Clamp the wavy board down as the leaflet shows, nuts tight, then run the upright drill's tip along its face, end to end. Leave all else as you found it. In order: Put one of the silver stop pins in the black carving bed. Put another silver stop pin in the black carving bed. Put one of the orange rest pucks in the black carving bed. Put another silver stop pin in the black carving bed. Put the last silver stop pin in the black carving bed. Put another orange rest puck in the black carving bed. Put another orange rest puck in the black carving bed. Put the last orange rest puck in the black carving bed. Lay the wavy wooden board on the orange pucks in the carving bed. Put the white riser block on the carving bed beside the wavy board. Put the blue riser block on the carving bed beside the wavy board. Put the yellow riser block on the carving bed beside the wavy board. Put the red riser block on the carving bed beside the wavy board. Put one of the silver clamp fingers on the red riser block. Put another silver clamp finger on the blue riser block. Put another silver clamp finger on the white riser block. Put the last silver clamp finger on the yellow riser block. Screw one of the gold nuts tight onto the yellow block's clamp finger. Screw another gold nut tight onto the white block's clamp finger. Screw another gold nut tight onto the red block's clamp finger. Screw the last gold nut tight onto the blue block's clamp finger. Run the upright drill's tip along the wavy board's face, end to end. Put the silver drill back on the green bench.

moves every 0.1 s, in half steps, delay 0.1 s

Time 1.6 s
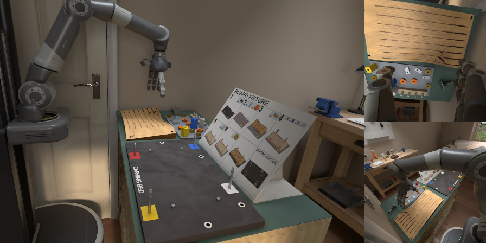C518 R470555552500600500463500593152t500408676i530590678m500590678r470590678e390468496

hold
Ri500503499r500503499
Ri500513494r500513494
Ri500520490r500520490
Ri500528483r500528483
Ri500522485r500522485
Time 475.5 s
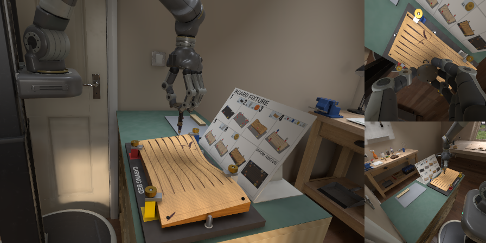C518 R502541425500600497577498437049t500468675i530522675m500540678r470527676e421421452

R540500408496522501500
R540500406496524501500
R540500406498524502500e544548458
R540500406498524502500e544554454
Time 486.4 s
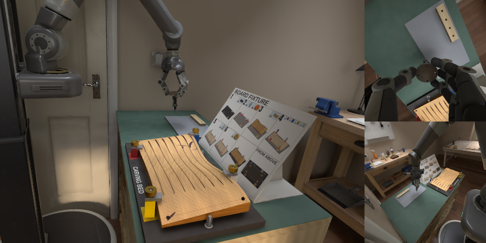C518 R492551527508599513597495475049t500467676i530522675m500539678r470526677e419420478

R505500581510464500500
R503500585510464500500
R503500591510464500500
R502500598511466502500
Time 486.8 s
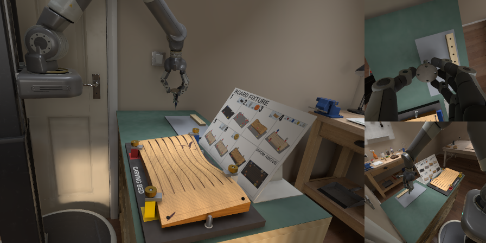C518 R493551545503598521600496503049t500467676i530522675m500539678r470526677e427424481

R500500600509466502500
R500500600509468502500
R497498603509470502500
R495500603507470503500
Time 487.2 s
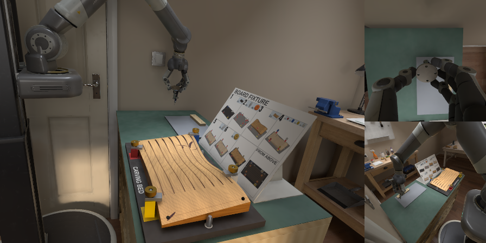C518 R493551568495596527596497528049t500467676i530522675m500539678r470526677e436433487

R493502604507472503500
R495508601507472503500
R493518595507472503500
R495544573506482501500
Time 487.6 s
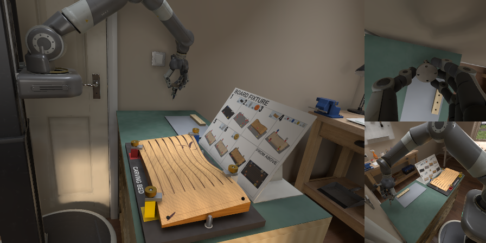C518 R491552590486595529587498549049t500467676i530522675m500539678r470526677e443445498

R498566547504492499500
R499570523
R499564506502500500500
R500538498
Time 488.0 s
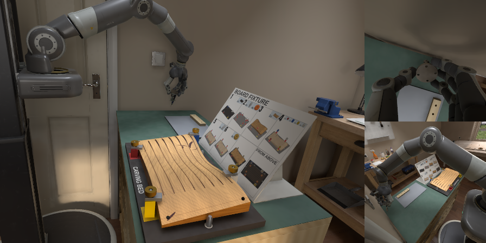C518 R490565600483594529584498554049t500467676i530522675m500539678r470526677e448457507

hold
hold
hold
R502504500t500524493i500498500m500476494r500492498
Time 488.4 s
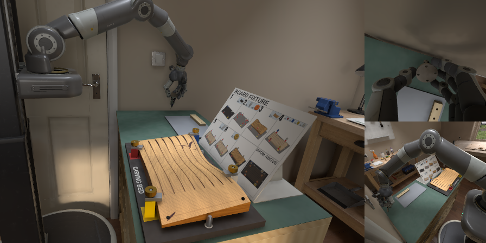C518 R490568599483594530584498554049t500467676i530522675m500539678r470526677e450460508

R502510500t500518495i500502501m500479495r500495499
R500512500t500513497i500504501m500483496r500498499
R500510498t500510498i500505502m500485498r500499500
R506508491495500497500t500508498i500505501m500486498r500501500
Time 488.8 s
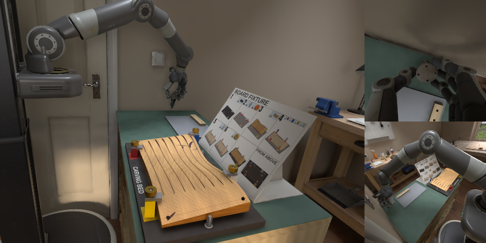C518 R491570600483594530584498554049t500467676i530523676m500539678r470526677e450461508

R512510481490500492500t500507498i500503500m500487498r500502500
R517516476483500489500t500506499i500502500m500488498
R520524469481500488500t500505499
R522530469481500488500t500504499r500501500
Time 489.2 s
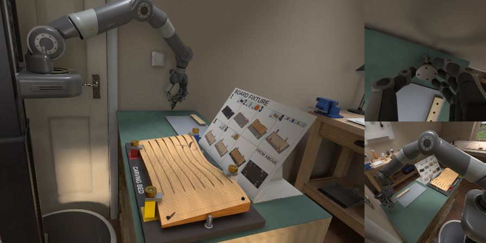C518 R494574595489597521584497554050t500466676i530528677m500540678r470528677e448460510

R522530469481500488500i500501500m500489498e492510522
R521534473481500488500m500490499e495516524
R517538476483500489500
R512540481488500492500t500505499i500501500
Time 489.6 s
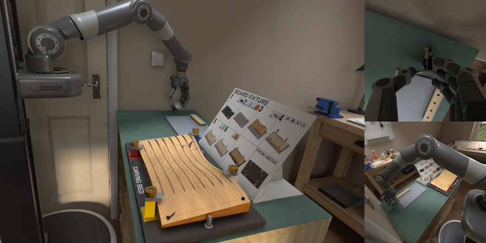C518 R499581588498600508584498555051t500465676i530529677m500539678r470529677e447463515

R511538485491500494500
R508534488493500495500
R505526493497500496500
R505514495
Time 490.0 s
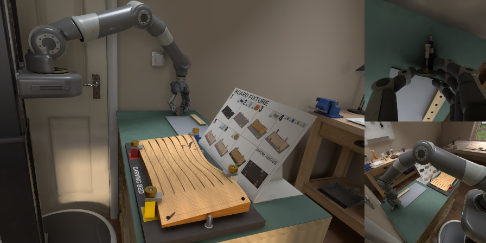C518 R501589585501600502584498555051t500465676i530529677m500539679r470529677e447467519

R502504498500500498500
R502504498
hold
Rt500503499m500493499
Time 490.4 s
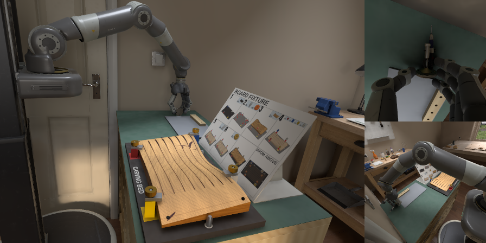C518 R501590585503600502584497555051t500464676i530529677m500539679r470529677e447468519

Rt500501500m500498500
R500502498t500499500i500501500m500501500r500501500
Rt500498500i500503500m500502500r500502500
Rt500497500i500504500m500503500r500504500
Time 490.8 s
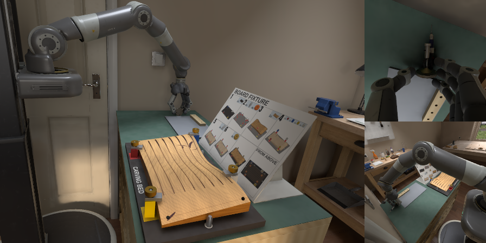C518 R501590585503600502584497555053t500463676i530530677m500540679r470530677e447468519

R500500500t500496500i500505500m500504500r500505500
Rt500488500i500514501m500511500r500514501
Ri500514501m500508500r500514501
Rm500503500
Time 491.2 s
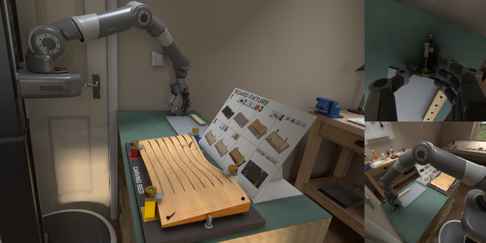C518 R501590585503600502584497555067t500457676i530539678m500547679r470539678e447468519

Rm500499499
hold
hold
Rr500501500
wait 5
R500496500
R500476500
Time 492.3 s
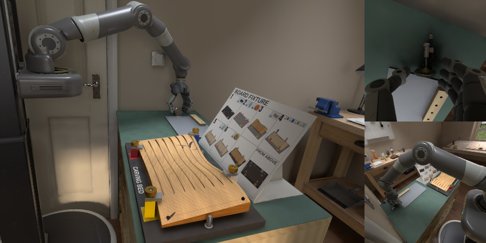C518 R501590585503600502584497555073t500451676i530547678m500547678r470547678e447468519

R500454500
R500440498
R497440496
R496442489
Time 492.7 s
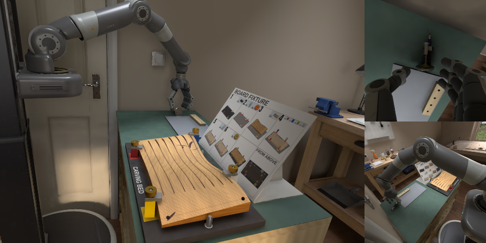C518 R501582585503600502583497555073t500451676i530547678m500547678r470547678e445463518

R489444478
R477442456
R469442439
R465442430
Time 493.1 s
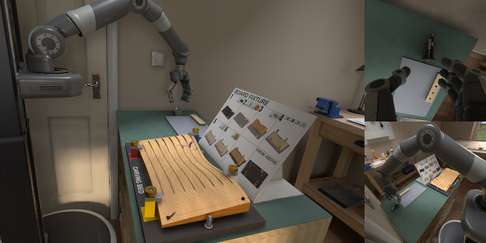C518 R499571581503600502583496555073t500451676i530547678m500547678r470547678e441451512

R463446430498500502500
R469456441
R477468458
R487482478
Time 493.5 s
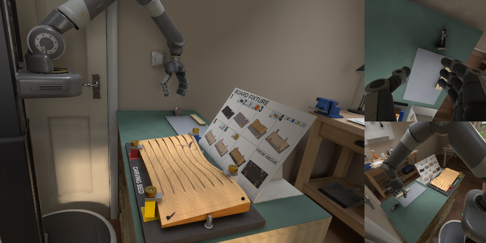C518 R491558565503600502583496555073t500451676i530547678m500547678r470547678e433436501

R496494493
hold
hold
hold
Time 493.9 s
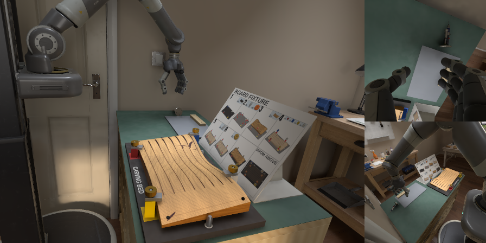C518 R490555562502600502583497555073t500451676i530547678m500547678r470547678e431433499

hold
hold
hold
hold
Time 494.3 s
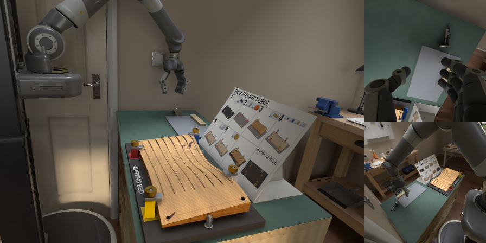C518 R490555562502600501584497555073t500451676i530547678m500547678r470547678e432434499

hold
hold
hold
hold
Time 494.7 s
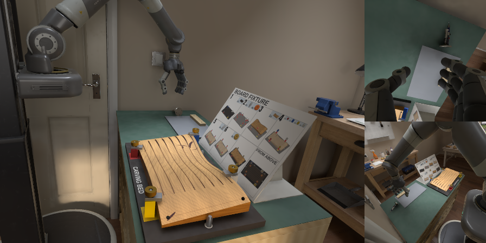C518 R490555562502600501584497555073t500451676i530547678m500547678r470547678e432434499

done
